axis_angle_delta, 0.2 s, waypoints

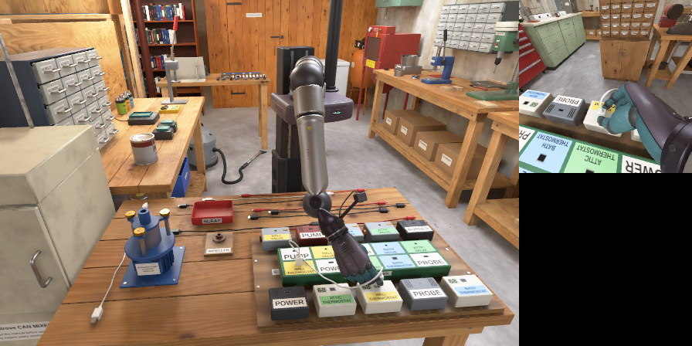R 741 -70 82, 18 60 -78, 97 -25 4, 2, tips 15 35 124, 17 58 125, 7 45 63, -10 43 56, -22 42 50. Base. Camera 1221 -490 670, -87 21 -45, 25 97 -1

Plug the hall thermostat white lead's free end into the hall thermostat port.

position: 0.0 0.1 -0.2; gripper: 0.0; thumb: 0.3 2.5 -1.0; index: 0.4 -2.5 -1.1; middle: 0.0 -0.1 0.1; ring: 0.0 0.0 0.0; little: 0.1 0.0 0.1
